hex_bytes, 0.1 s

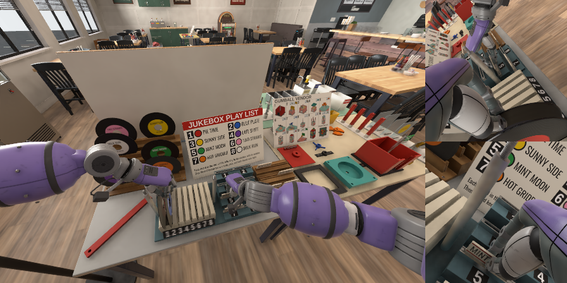R 75 558 294, -4 100 7, -32 -8 94, 0, tips 15 39 124, 21 53 126, 4 53 124, -13 51 121. L -162 460 238, 1 100 0, -97 1 -23, 0, tips 15 -39 124, 20 -51 126, 4 -52 124, -13 -52 122. Base. Head 6 42. Camera 641, 0 67 74, 100 0 0

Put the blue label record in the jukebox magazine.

800800800800800800FFF8017C080E80282C80380081A8007FC82280A800800800800800800FFF80183E80C8017DE8037FF7E58067F67DC809800800800800800
